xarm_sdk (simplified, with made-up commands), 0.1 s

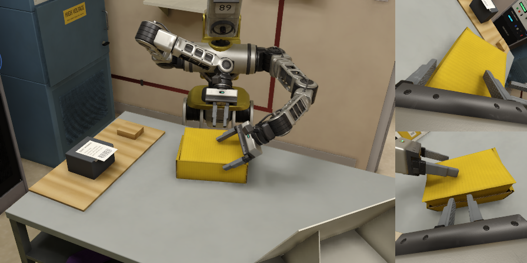R 459 12 122, 72 -3 -70, -3 -100 0, 26. L 593 30 92, -3 -81 -58, -90 -23 37, 101. Camera 1795 14 933, -84 -5 -54, -7 100 1
right.set_servo_cartesian([458.8, 11.8, 122.2, 179.7, -45.7, -1.8])
right.set_gripper_position(198)
left.set_servo_cartesian([593.2, 29.5, 92.3, 147.4, -46.4, -50.8])
left.set_gripper_position(782)

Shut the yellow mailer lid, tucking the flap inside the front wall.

right.set_servo_cartesian([447.5, -21.7, 138.2, 179.8, -47.6, -1.8])
left.set_servo_cartesian([590.1, 34.9, 85.4, 156.0, -49.9, -61.7])
